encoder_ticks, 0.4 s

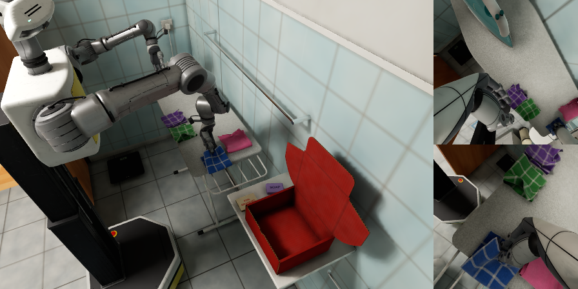R joints 100 5 -144 67 -39 36 136, 568 -4 61, 4 -67 -74, -5 74 -67, 0, tips 17 42 135, 26 54 136, 6 53 137, -12 52 132. L joints 8 69 5 101 102 -98 107, 503 484 261, 0 -93 -38, 1 -38 93, 22, tips 15 -31 134, 25 -69 136, 7 -70 135, -11 -70 131. Torso joints 896. Base. Camera 283 -881 999, 24 67 -70, 92 -39 -6
3183,2110,414,2811,1600,2460,3596,0,17,42,135,26,54,136,6,53,137,-12,52,132,2135,2839,2109,3195,3208,931,3268,22,15,-31,134,25,-69,136,7,-70,135,-11,-70,131,896,0,0,2048

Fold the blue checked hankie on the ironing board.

3171,2106,434,2797,1555,2480,3602,0,17,41,134,25,60,136,6,60,136,-12,61,132,2135,2838,2108,3194,3207,931,3267,22,15,-32,134,25,-69,136,7,-70,135,-11,-70,131,897,0,0,2048
